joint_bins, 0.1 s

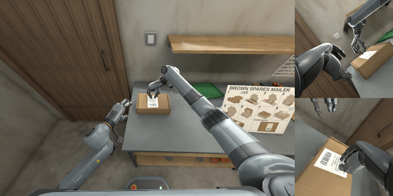R joints 52 23 -31 67 77 -80 -49, 641 -47 899, -9 4 -100, 12 99 3, 11, tips 17 32 124, 25 59 125, 6 60 125, -13 40 67. L joints -20 36 -30 130 -32 -20 53, 479 114 950, 64 -27 -72, -67 26 -69, 59, tips 17 -9 124, 27 -85 125, 6 -85 124, -13 -40 67. Torso joints 669. Base. Head -1 47. Camera 131 0 1424, 69 -1 -73, -1 -100 0

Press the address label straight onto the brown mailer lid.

130 126 128 121 128 129 124 5 128 129 128 128 126 128 128 127 128 128 128 128 128 128 128 128 128 128 128 158 128 128 128 128 128 128 128 128 128 128 128 128 128 128 128 128 128 128
